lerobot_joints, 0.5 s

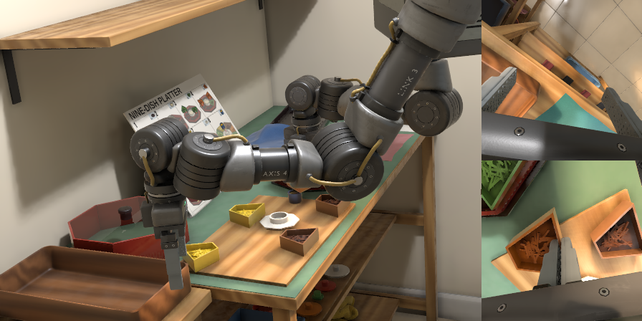R joints -13 -12 34 118 -8 -100 -74, 268 -372 71, 1 1 -100, -72 70 0, 2. L joints 25 -10 16 84 -44 -112 32, 545 217 156, 0 0 -100, 0 100 0, 110. Torso joints 940. Base. Camera 412 1339 695, 1 -95 -31, -99 2 -10
{"right_j1.pos": -13.3, "right_j2.pos": -11.5, "right_j3.pos": 33.9, "right_j4.pos": 117.6, "right_j5.pos": -7.7, "right_j6.pos": -100.1, "right_j7.pos": -73.7, "right_grip.pos": 2, "left_j1.pos": 25.5, "left_j2.pos": -9.8, "left_j3.pos": 15.7, "left_j4.pos": 83.6, "left_j5.pos": -44.1, "left_j6.pos": -112.3, "left_j7.pos": 31.5, "left_grip.pos": 100, "t1.pos": 940.4, "forward.pos": 0.0, "left.pos": 0.0, "turn_left.pos": 0.0}

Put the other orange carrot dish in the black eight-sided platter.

{"right_j1.pos": -14.0, "right_j2.pos": -11.5, "right_j3.pos": 46.5, "right_j4.pos": 117.9, "right_j5.pos": 15.8, "right_j6.pos": -100.3, "right_j7.pos": -102.7, "right_grip.pos": 0, "left_j1.pos": 25.5, "left_j2.pos": -9.7, "left_j3.pos": 15.6, "left_j4.pos": 83.5, "left_j5.pos": -44.1, "left_j6.pos": -112.2, "left_j7.pos": 31.5, "left_grip.pos": 100, "t1.pos": 940.7, "forward.pos": 0.0, "left.pos": 0.0, "turn_left.pos": 0.0}
